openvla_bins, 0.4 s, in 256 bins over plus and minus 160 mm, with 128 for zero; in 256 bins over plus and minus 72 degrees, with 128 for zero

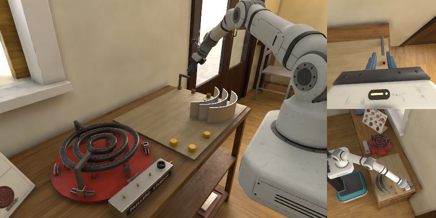R 168 -248 1284, -42 61 68, 62 -36 70, 29. Base. Camera 535, 0 -89 -46

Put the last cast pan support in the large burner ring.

129 131 133 127 128 128 66 128 128 128
